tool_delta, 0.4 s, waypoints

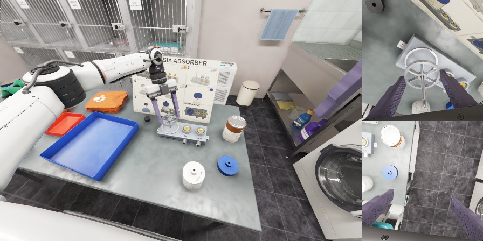R 371 169 182, 0 100 0, 98 0 -21, 128. L -56 400 411, 19 93 -32, 86 0 51, 77. Base. Camera 504, 0 71 70, 100 0 0

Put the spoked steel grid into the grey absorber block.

R501499500 L517501543501501501493 B500500500
